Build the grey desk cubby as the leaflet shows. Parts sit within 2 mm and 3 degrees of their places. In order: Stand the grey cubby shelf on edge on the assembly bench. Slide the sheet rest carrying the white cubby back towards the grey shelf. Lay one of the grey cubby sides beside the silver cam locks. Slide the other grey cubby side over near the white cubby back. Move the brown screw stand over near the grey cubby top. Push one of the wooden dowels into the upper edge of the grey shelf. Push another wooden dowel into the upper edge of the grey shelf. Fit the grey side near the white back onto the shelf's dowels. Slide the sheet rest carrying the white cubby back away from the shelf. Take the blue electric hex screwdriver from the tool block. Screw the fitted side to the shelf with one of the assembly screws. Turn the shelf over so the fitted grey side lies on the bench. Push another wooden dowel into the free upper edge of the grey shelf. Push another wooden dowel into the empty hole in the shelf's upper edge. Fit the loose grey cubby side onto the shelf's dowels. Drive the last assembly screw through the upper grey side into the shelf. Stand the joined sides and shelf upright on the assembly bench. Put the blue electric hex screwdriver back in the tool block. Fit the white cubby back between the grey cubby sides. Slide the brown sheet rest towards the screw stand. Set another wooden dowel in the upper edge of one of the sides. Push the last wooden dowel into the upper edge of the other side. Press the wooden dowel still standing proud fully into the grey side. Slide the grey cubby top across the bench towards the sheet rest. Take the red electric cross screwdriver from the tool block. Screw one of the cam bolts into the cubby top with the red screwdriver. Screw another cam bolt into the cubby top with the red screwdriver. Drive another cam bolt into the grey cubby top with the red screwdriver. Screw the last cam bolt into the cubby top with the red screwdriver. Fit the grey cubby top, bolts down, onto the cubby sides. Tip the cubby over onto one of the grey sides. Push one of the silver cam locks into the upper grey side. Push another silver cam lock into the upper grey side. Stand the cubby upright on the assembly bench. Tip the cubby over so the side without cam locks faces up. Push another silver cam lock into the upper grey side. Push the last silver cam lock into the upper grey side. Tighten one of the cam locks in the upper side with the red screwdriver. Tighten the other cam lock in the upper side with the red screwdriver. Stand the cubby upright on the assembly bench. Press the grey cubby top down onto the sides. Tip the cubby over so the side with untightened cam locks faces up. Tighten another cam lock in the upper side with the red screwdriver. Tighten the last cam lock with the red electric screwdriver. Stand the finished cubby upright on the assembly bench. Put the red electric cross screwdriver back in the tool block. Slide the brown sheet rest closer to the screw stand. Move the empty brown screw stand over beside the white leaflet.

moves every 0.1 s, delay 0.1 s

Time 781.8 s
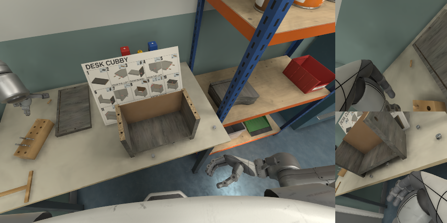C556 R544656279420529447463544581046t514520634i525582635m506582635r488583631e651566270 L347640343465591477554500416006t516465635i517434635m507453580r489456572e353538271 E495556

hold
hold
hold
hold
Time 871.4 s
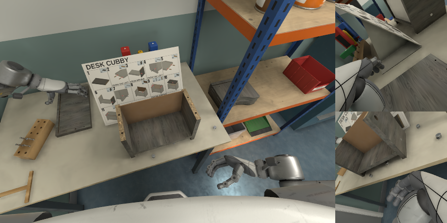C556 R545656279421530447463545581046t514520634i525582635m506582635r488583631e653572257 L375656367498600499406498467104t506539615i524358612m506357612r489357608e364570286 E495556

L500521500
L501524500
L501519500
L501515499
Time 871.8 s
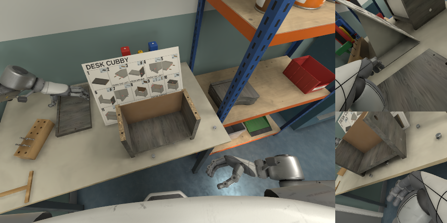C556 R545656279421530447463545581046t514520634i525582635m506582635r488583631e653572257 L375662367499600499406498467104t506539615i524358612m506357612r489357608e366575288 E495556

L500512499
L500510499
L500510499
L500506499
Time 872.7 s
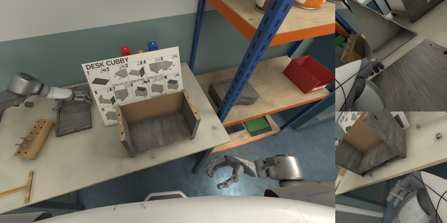C556 R545656279421530447463545581046t514520634i525582635m506582635r488583631e653572257 L375670367498600499406498467104t506539615i524358612m506357612r489357609e370581290 E495556

Lt501492507i500508508m500508508r500509508
Lt500493508i501510509m500510510r500505505
Lt500499500i501500500m501500500r500505504
Lt499495502i500502500m500499498r500501501
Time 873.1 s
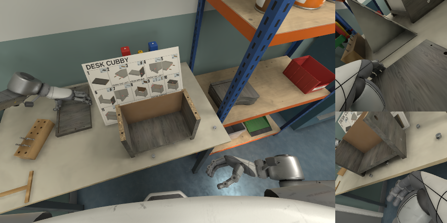C556 R545656279421530447463545581046t514520634i525582635m506582635r488583631e652572258 L375670368498600499406498467104t506536619i525363618m506363620r489363615e370581290 E495556

Lt500496501r500502501
Lt500489506i500506504m500505503r500501500
Lt500489507
Lt500490506
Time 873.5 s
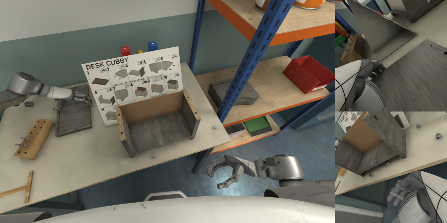C556 R545656279421530447463545581046t514520634i525582635m506582635r488583631e652572257 L375670368498600499406498467104t506536617i525364618m506363618r489364615e370581290 E495556

Lt500491506
Lt500491506
L500502498t500491506
L502503497
L510503489
L521503479500500499500
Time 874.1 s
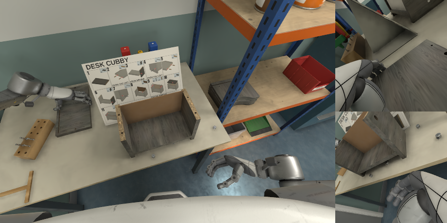C556 R545656279421530447463545581046t514520634i525582635m506582635r488583631e652572258 L376670368497600499406497466104t506536617i525364619m506364619r489364615e370581290 E495556

L526503471
L525503467
L520503465
L515503463
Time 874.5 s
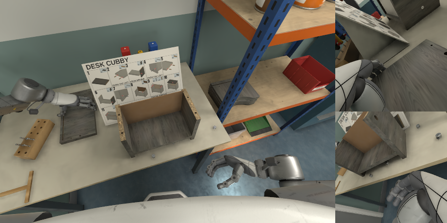C556 R545656279421530447462545581046t514520634i525582635m506582635r488583631e652572258 L385670357497600500406497466104t506536617i525365619m506364619r489364615e362575281 E495556

L513503461500501498500
L512503460t500490506i499504502
L512503460t500489507
L512503460499501499500
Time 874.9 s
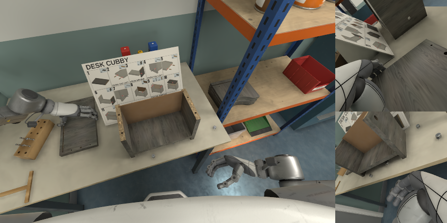C556 R545656279421530447463545581046t514520634i525582635m506582635r488583631e652572258 L390670343497600500406497467104t506536617i524364619m506364619r489364615e355571271 E495556

L512503460
L511503461500501498500
L511503461
L512502460
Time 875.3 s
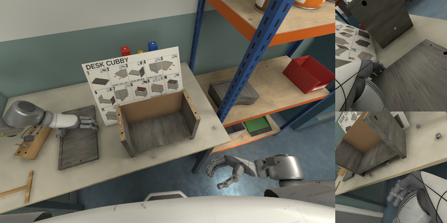C556 R545656279421529447463545581046t514520634i525582635m506582635r488583631e652572258 L395670328497600500405497468104t506536617i524364618m506364619r489364615e351566261 E495556

L512503460
L512503461500501498500
L512502461499503498500t500489507i501504503m501503501
L512503462499505498500t500489507
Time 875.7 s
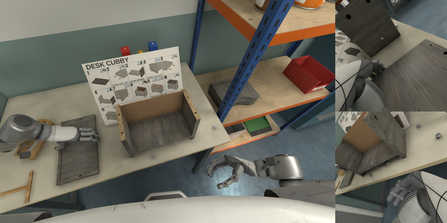C556 R545656279421530447463545581046t514520634i525582635m506582635r488583631e652572258 L400670313497600500405497469104t506536617i524364618m506364619r489364615e348562253 E495556

L510503467500510498500t500489507
L509503473500514498500t500489507i500504502r501501500
L507503479500517499500t500489507
L507503482499519499500t499489507
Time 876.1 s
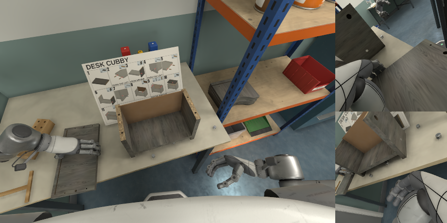C556 R545656279421530447463545581046t514520634i525582635m506582635r488583631e652572258 L404670302497600500401497483104t506535617i524364618m506364619r489364615e347560249 E495556

L506503486499519498500t499489507r501500500
L505502489499519498500t499489507r500499500
L504502492499519498500t499489507i502504503
L504503496499520498500t499489507r499501500
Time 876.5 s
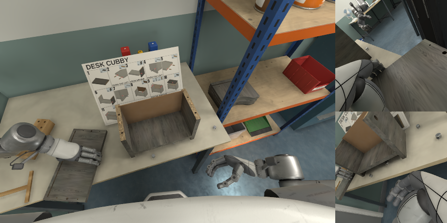C556 R545656279421530447463545581046t514520634i525582635m506582635r488583631e652572258 L406670297497600501400497508104t506535617i523364618m506364619r489363615e347561251 E495556

L503503498500520499500t499489507r499501501
L503502498500520499500t499489507e505505518
L503502498499519498500t499489507
L503502498499519499500t499489507r500501501
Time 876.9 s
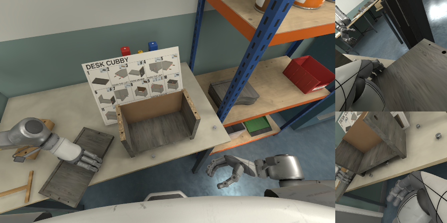C556 R545656279421530447463545581046t514520634i525582635m506582635r488583631e652572258 L407670296497600502406497533104t506535617i524363618m506364619r488364615e349561257 E495556

L503502498499520499500t499489507r500502501
L503502498499520499500t499489507
L502502499499520499500t499489507
L501502499498520499500t499489507
